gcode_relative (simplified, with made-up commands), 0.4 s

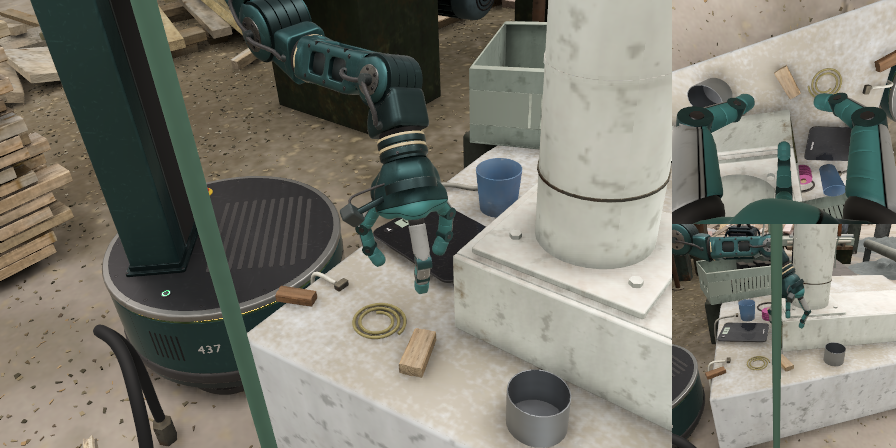R 402 -477 495, 0 0 -100, -15 99 0, 79, tips 0 -48 152, 42 24 152, -42 24 152. Camera 377 -1178 1033, -8 83 -55, 99 2 -12

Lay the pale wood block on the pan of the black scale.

G91 G1 X0.0 Y0.1 Z-34.6 A0.0 B0.0 C0.0 S79.3
